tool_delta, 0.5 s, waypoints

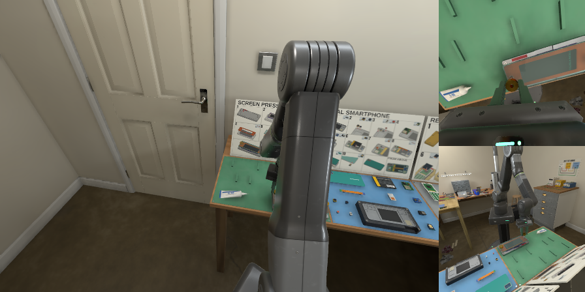R 237 657 521, 0 100 0, 92 0 -40, 26. Base. Camera 726, 0 63 78, 100 0 0

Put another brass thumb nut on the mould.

R500499515500501499474 B500500500
